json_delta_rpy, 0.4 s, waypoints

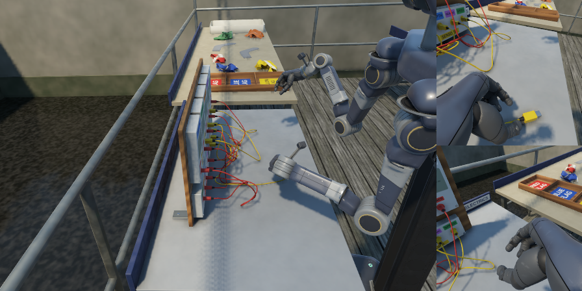R 457 -465 243, 49 37 -79, 64 -77 3, 15, tips 15 26 124, 15 68 125, 6 43 74, -10 41 66, -21 39 60. L 374 -96 50, -45 -49 -75, -71 70 -4, 16, tips 15 -25 124, 15 -68 126, 6 -44 75, -10 -40 66, -22 -39 60. Base. Camera 390 963 809, 22 -82 -53, -97 -24 -3

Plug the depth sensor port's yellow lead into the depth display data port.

{"right": {"position": {"x": 0.1, "y": 1.9, "z": 0.0}, "thumb": {"thumb_x": 0.4, "thumb_y": -0.2, "thumb_z": 0.0}, "index": {"index_x": -0.2, "index_y": 0.3, "index_z": -0.1}, "middle": {"middle_x": -0.1, "middle_y": 0.1, "middle_z": 0.2}, "ring": {"ring_x": 0.0, "ring_y": 0.0, "ring_z": -0.5}, "little": {"little_x": -0.2, "little_y": 0.4, "little_z": -0.4}}, "left": {"position": {"x": -17.8, "y": -22.9, "z": -19.5}, "thumb": {"thumb_x": -0.4, "thumb_y": -0.2, "thumb_z": 0.3}, "index": {"index_x": -0.3, "index_y": -0.4, "index_z": 0.0}, "middle": {"middle_x": -0.1, "middle_y": 0.1, "middle_z": 0.0}, "ring": {"ring_x": -0.1, "ring_y": -0.3, "ring_z": 0.4}, "little": {"little_x": 0.4, "little_y": -0.5, "little_z": -0.1}}}
